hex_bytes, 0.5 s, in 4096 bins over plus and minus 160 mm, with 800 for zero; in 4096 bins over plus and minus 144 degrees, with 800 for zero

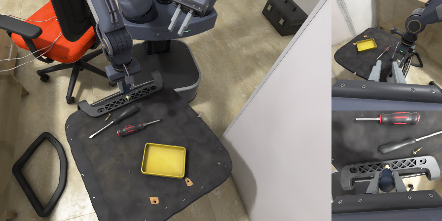R -118 637 480, 0 100 0, -89 0 -46, 30. L 59 438 577, -44 57 -69, -85 0 53, 26. Camera 1275, 5 86 51, 100 -6 0

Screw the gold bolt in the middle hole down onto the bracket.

7F080A803802800B2EFFF800800800800800800C2A
